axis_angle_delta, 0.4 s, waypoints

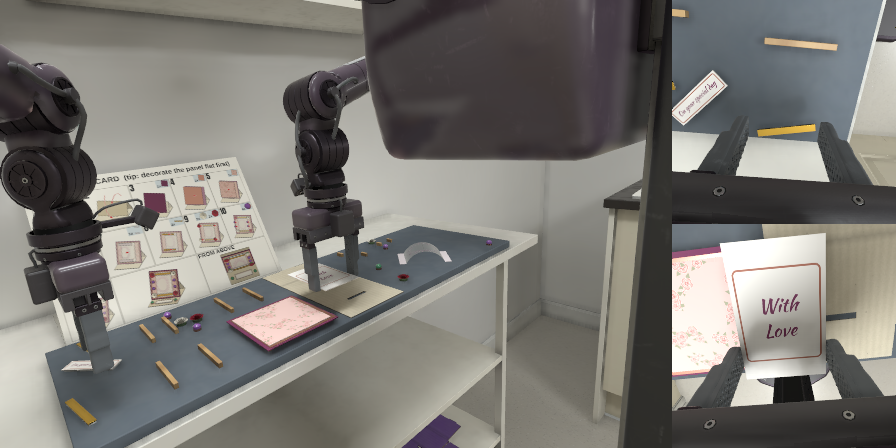R 366 -9 977, 0 0 -100, -3 -100 0, 71. L 401 337 985, 0 0 -100, -100 0 0, 60. Base. Camera -128 386 1221, 75 -62 -24, -65 -75 -8

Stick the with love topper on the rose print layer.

right position: 1.7 9.2 0.0; rotation: 0.15 -0.05 0.99 1.4; gripper: 6.9
left position: 0.0 0.0 0.0
base: 0.0 0.0 0.0
